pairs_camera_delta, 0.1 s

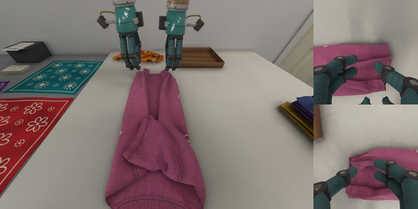R 46 -147 401, -6 72 69, 13 69 -71, 28, tips 0 -23 145, 12 22 147, -12 22 146. L -70 -144 383, 7 71 71, 15 -71 69, 27, tips 0 23 145, 12 -22 147, -12 -22 147. Base. Head 0 45. Camera 1048, 0 -71 -71

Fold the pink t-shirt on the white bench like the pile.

R: position x=+0 y=+2 z=+3 rotation rx=-1.0 ry=+1.9 rz=+2.3 grip=+1 thumb thumb_x=+0 thumb_y=+0 thumb_z=+0 index index_x=+0 index_y=-1 index_z=+0 middle middle_x=+0 middle_y=-1 middle_z=+0 | L: position x=+3 y=-3 z=+14 rotation rx=-0.5 ry=-3.0 rz=-2.3 grip=+1 thumb thumb_x=+0 thumb_y=-1 thumb_z=+0 index index_x=+0 index_y=+1 index_z=+0 middle middle_x=+0 middle_y=+0 middle_z=+0 | base forward=+0 left=+0 turn_left=+0.0 | head pan=+0.0 tilt=-0.1
